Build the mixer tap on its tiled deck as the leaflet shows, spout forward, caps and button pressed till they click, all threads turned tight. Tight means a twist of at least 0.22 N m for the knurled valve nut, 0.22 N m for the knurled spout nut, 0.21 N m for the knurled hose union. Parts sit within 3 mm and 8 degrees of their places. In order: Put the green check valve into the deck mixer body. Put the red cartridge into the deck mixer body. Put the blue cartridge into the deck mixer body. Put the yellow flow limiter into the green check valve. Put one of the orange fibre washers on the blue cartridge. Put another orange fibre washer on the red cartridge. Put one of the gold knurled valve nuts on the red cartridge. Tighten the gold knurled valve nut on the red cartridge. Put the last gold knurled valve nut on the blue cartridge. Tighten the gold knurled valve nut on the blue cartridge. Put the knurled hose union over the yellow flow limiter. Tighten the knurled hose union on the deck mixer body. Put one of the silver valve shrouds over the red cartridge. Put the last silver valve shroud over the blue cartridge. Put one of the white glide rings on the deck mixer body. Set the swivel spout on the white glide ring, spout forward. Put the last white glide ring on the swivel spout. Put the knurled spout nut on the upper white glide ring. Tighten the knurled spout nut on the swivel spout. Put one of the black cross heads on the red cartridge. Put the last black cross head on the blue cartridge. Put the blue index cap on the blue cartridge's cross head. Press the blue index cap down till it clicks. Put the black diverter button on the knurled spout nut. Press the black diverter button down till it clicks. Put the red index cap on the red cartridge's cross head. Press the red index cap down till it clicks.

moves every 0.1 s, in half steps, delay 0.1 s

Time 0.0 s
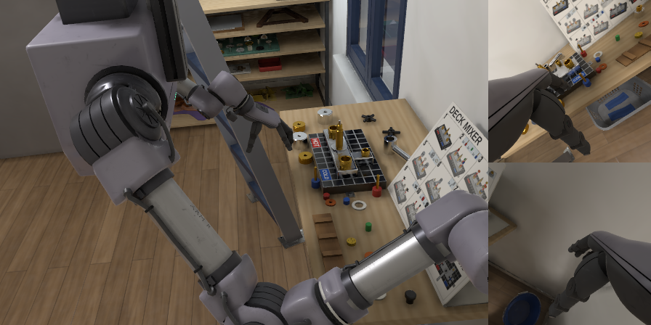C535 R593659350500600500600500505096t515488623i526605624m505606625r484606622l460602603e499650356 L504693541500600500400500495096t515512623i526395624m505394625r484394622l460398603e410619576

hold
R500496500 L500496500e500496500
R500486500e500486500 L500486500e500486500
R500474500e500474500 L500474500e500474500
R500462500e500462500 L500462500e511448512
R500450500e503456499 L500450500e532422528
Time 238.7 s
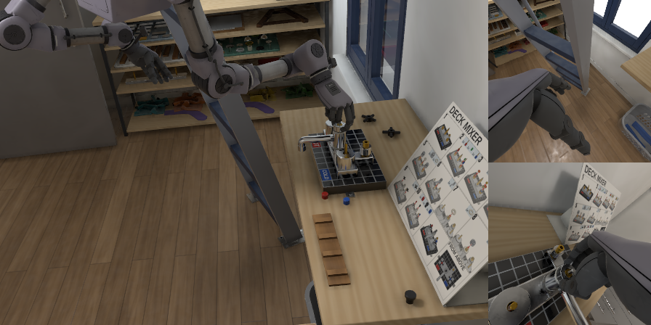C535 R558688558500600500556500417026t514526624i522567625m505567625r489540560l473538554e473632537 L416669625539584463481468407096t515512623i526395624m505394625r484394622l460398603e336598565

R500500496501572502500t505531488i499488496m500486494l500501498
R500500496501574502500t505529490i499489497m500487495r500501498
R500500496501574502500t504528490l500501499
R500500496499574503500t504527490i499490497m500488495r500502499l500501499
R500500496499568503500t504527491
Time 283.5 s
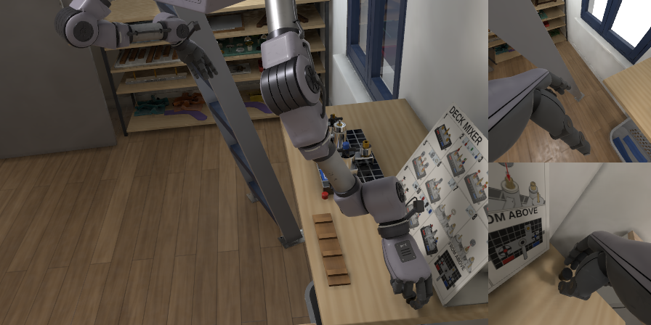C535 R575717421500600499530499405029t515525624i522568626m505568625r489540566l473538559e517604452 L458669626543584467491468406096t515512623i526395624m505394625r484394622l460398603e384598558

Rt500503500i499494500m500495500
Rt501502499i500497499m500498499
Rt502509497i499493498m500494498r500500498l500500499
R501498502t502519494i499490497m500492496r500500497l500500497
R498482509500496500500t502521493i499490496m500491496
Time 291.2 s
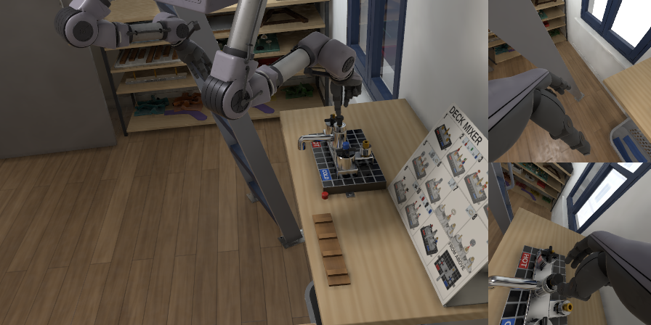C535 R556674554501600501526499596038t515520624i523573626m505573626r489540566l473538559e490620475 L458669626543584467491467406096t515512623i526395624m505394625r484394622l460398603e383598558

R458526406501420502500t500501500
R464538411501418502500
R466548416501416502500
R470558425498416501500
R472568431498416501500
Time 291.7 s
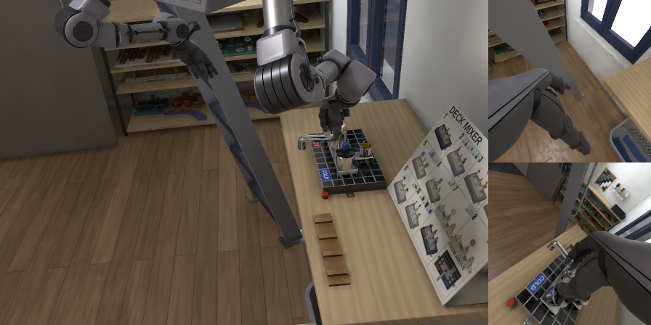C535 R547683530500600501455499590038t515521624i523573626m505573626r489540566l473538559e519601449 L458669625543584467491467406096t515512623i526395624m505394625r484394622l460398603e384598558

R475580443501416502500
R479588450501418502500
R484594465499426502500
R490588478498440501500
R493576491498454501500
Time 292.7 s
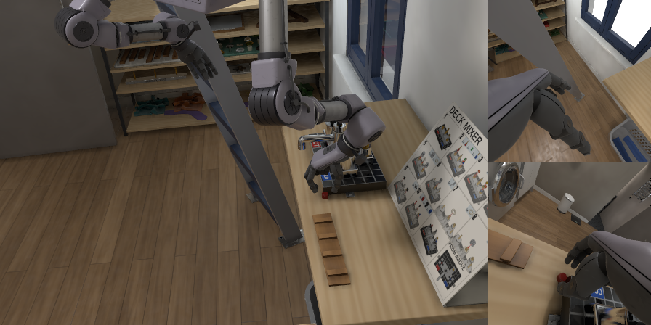C535 R541714516499600501402499522038t515521624i523573626m505573626r489540566l473538559e510625476 L458669625543584467491468406096t515512623i526395624m505394625r484394622l460398603e384598558

hold
R500504500t500502500i500497500m500497500
R501518502t500505500i499494500m500494500
R501530504
R501528504t500505500i499494500m500494500
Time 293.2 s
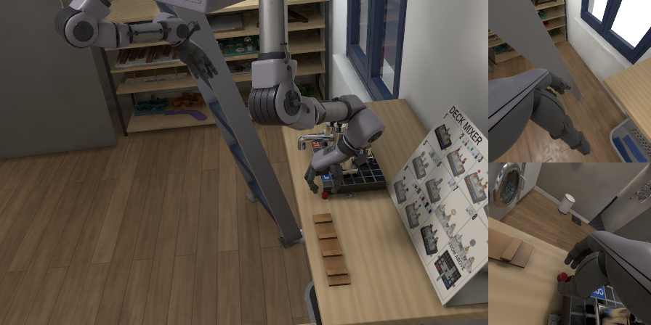C535 R541717516498600501402498521031t515523624i522569626m505569626r489540566l473538559e510626479 L458669625543584467491468406096t515512623i526395624m505394625r484394622l460398603e384598558

R501516502t500504500i499494500m500494500
Rt500504500i499494500m500494500
Rt500505500i499494500m500494500
Rt500505500i499494500m500494500
Rt500505500i499494500m500494500
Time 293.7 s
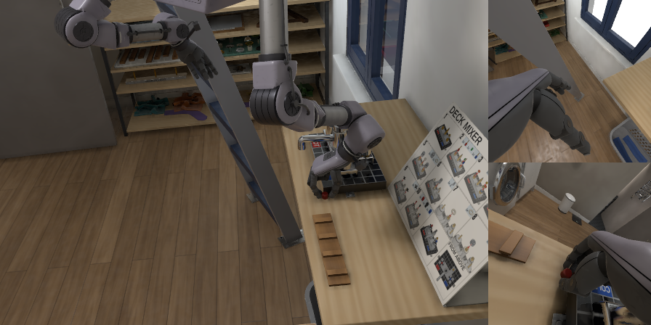C535 R541720517498600501402498521016t515530625i522561626m505561626r489540566l473538559e511627481 L458669625543584467491468406096t515512623i526395624m505394625r484394622l460398603e384598558

Rt500502500m500494500
R498496501t500505498i500496498m500497498
R492478500499502498500t501511496i500494497m500495496r500500498l500500498
R483456507500506500500t502518494i499491496m500493495r500500497
R469436521500510500500t502518494l500500497
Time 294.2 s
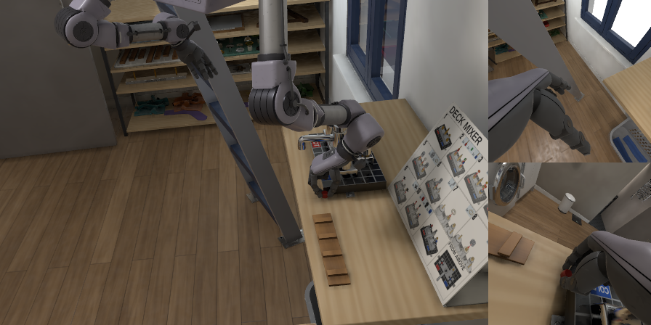C535 R540718517499600500402499521011t515532624i521558625m505557625r489540566l473538559e509626479 L458669626543584467491468406096t515512623i526395624m505394625r484394622l460398603e384598558

R462424540500512500500t501515495m500495498r500500497
R463424560500516500500t501516495i499490497m500494498r500500497l500500498
R476428576501520502500l500500498
R490438588501520502500m500494497r500500497l500500498
R502446595500520500500t501515495i499490496l500500498
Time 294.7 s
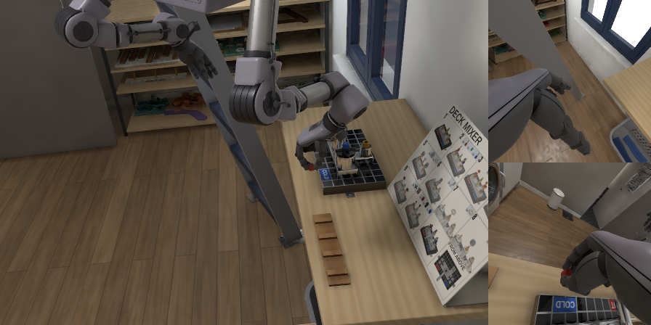C535 R532698531499600500406499535009t515534624i521558626m505556625r489540561l473538555e497625480 L458669625543584467491468406096t515512623i526395624m505394625r484394622l460398603e384598558

R512454601500522500500
R520462600501522502500t501510497i499493497m500496498r500501497l500501498
R529466602501524502500
R535474598500522500500l500501498
R544480596500520500500r500501499l500501499
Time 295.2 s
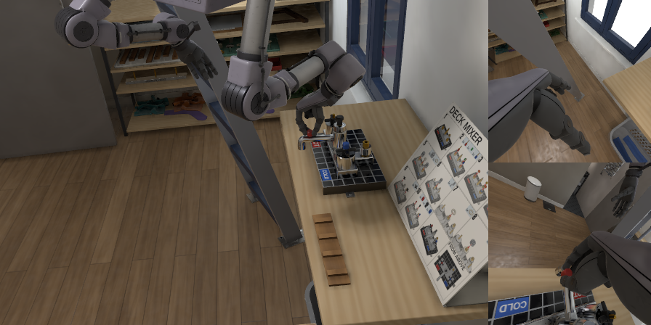C535 R535687554499600501414499551009t515533624i521558625m505557625r488541557l473538553e494631500 L458669626543584467491468406096t515512623i526395624m505394625r484394622l460398603e384598557

R553486591502518499500
R566494579502518499500
R568504562500514500500t501511496i499492497r500501500l500501499
R562510536499510498500t501513496i499491497m500495498
R549510517501508498500t501515495m500494497
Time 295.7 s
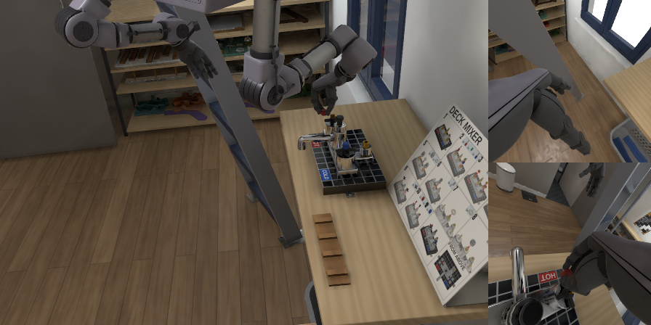C535 R551685578499600501424498565009t515533624i521558625m505556625r488542556l472540551e508636520 L458669625543584467491468406096t515512623i526395624m505394625r484394622l460398603e384598558

R526508503t501516495i499490497
Rt501510497i499493497m500496498
hold
hold
hold
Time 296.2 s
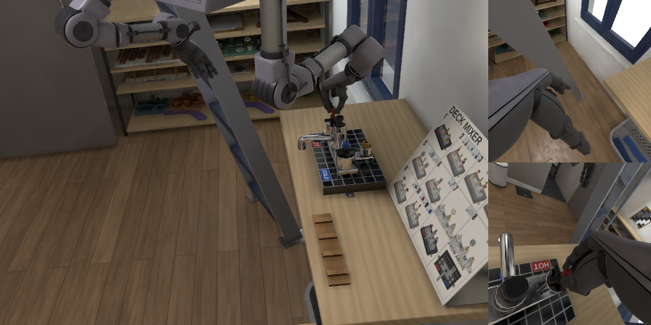C535 R556686579499600501426499567009t515533624i521558625m505557625r488543556l472540551e511636519 L458669625543584467491468406096t515512623i526395624m505394625r484394622l460398603e384598558

hold
R499500502
R499502504
R499502504
R501504502
R500510500
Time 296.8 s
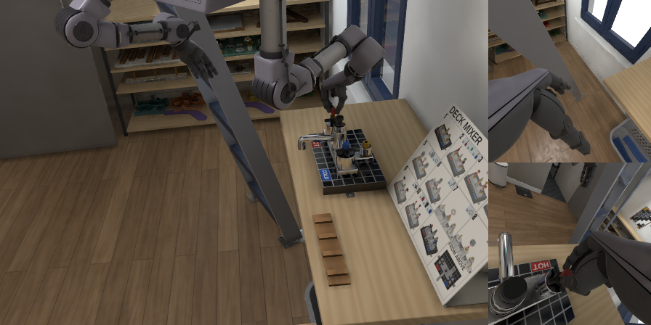C535 R556687580500600501426499567009t515533624i521558625m505557625r488543556l472540551e511636520 L458669625543584467491468406096t515512623i526395624m505394625r484394622l460398603e384598558

R500516500
hold
R500504500
hold
hold
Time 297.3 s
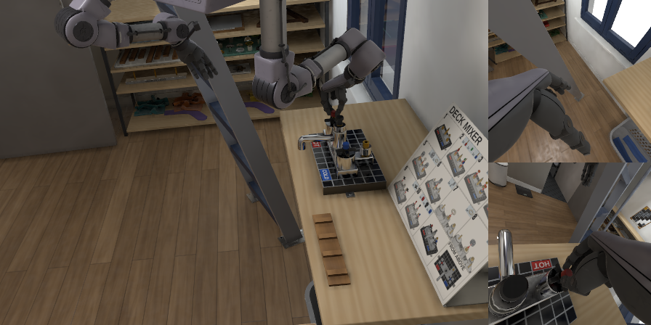C535 R556689580500600501426499567009t515533624i521558625m505557625r488543556l472540551e511636520 L458669625543584467491468406096t515512623i526395624m505394625r484394622l460398603e384598558

R500504500t500505499i500496499m500498499
R500506500t500501500i500500501m500499500
R500506500t500499500i500501500m500501500
hold
Rt500499500i500501499m500501500
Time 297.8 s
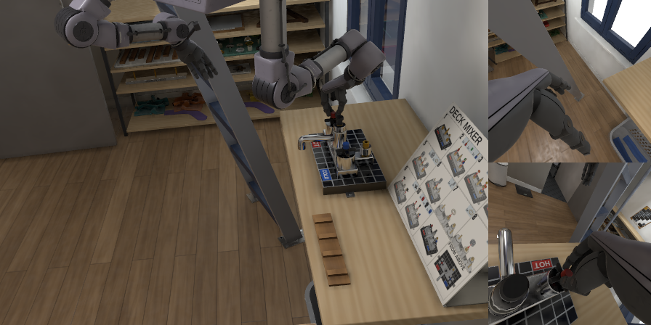C535 R556690580499600501426499567012t515532624i522559626m505557625r488543556l472540551e511636520 L458669625543584467491468406096t515512623i526395624m505394625r484394622l460398603e384598558

Rm500502500
Rt500495500i501506500m500506500
R500498500t500493500i501509500m500512500r500498504l500499504
R499484502t500494500i501507500m500509500r500499505l501497505
R495472506t500498500m500505500r500499505l501498506
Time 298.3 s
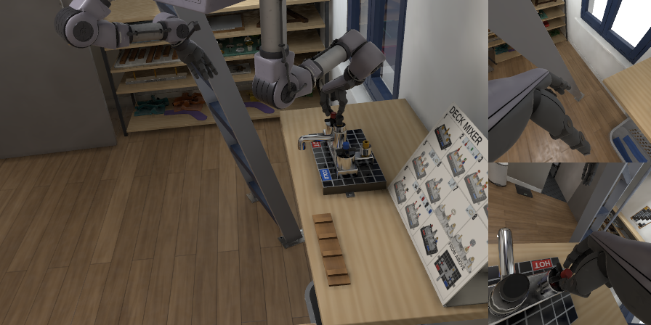C535 R556690580500600501426499567025t515526624i522566625m505566625r488542558l472539552e511636520 L458669625543584467491468406096t515512623i526395624m505394625r484394622l460398603e384598558

R485478515r500499506l500499505
R476492524l500500504
R481504520r500499504
R492510509
R500516500
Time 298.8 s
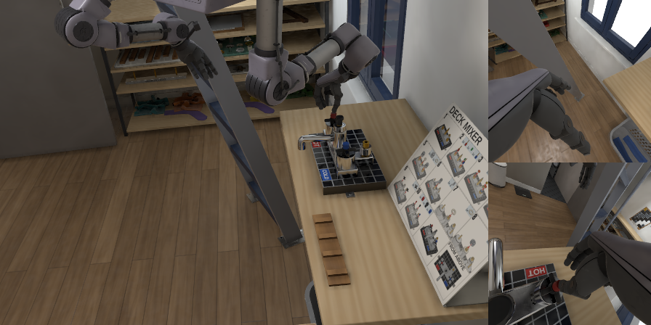C535 R552686583499600501426499567028t515525624i522568625m505569625r489540565l473538559e507635525 L458669626543584467491468406096t515512623i526395624m505394625r484394622l460398603e384598558

R499526498
R498532499
R494538500t498498501
R492538500t496496502
Rt495494503
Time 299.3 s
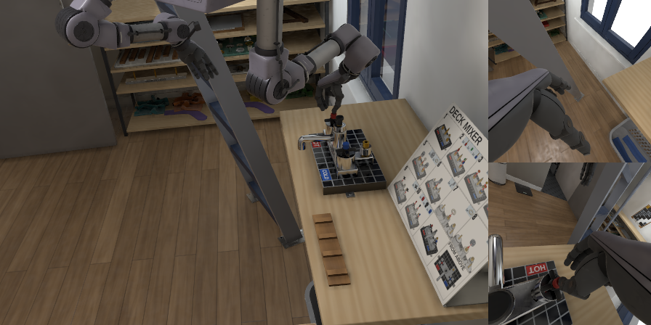C535 R554687583501600500426501568024t518529622i522568625m505569625r489540566l473538559e507635526 L458669625543584467491467406096t515512623i526395624m505394625r484394622l460398603e384598558

R494500502500500500500t494490503i500503500m500502500
Rt493489504
Rt496490502 L498498501
Rt499497500
Rt499496500
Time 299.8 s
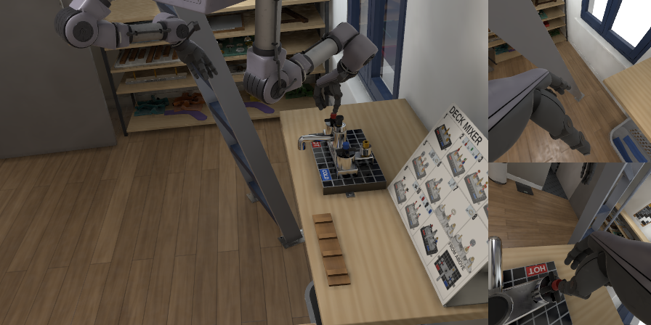C535 R553687584502600499426503568032t514524625i523571625m505570625r489540566l473538559e506635527 L458669626543584467491468406096t515512623i526395624m505394625r484394622l460398603e384599558

hold
R499502498
R499500498
R499498498t500495500i500501500m500501500
R499494498503500503500t501493500i500504500m500505500
R498490499504498505500t501493499i501508500m500508500
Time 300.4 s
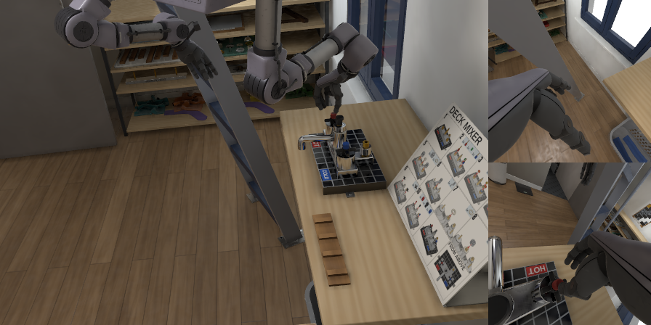C535 R553687583502600499426502568036t514520625i523571625m505571625r489540566l473538559e506635527 L458669625543584467491468406096t515512623i526395624m505394625r484394622l460398603e384599558

R494476493t501495500m500508500
R492462486
R481454462m500502500
R471454435
R463458423
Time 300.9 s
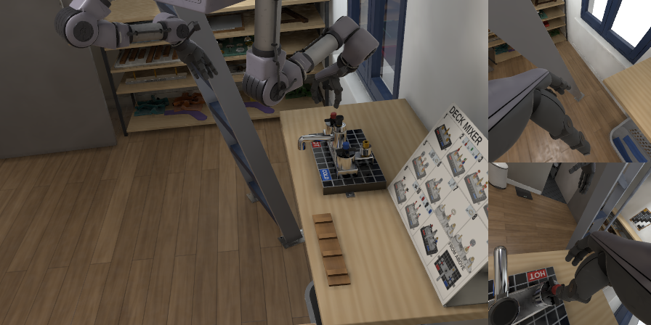C535 R551679580500600501426499567051t515514624i523579625m505580625r489540566l473538559e504635523 L458669626543584467491468406096t515512623i526395624m505394625r484394622l460398603e384598558

R463462423
R469470436
R478478452
R486486475
R495494489
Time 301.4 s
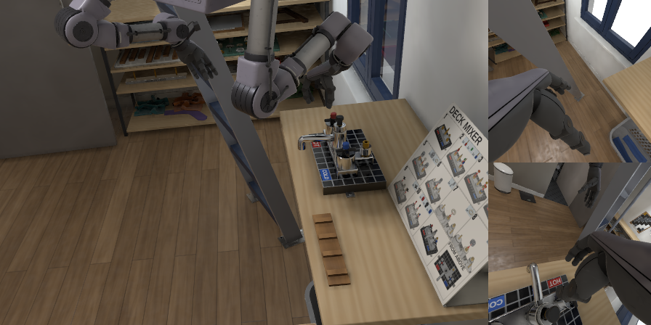C535 R542669561500600501426499567051t515514625i523579625m505580625r489540566l473538559e499632501 L458669625543584467491467406096t515512623i526395624m505394625r484394622l460398603e384598558

hold
hold
hold
hold
hold
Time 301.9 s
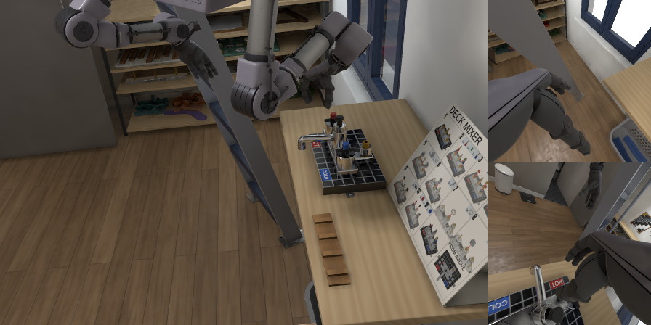C535 R542669561500600501426499567051t515514625i523579625m505580625r489540566l473538559e499632500 L458669625543584467491468406096t515512623i526395624m505394625r484394622l460398603e384598558

hold
hold
hold
hold
hold
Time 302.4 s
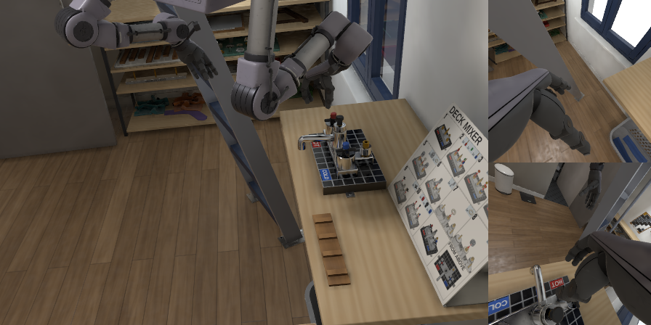C535 R542669561500600501426499567051t515514625i523579625m505580625r489540566l473538559e499632500 L458669625543584467491468406096t515512623i526395624m505394625r484394622l460398603e384598558

done
